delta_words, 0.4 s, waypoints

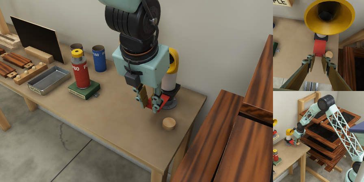R 44 489 509, 15 96 24, 85 0 -53, 30. Camera 1409, 0 65 76, 100 0 0

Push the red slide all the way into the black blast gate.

R right 3 away 4 tipaway 0 close 30
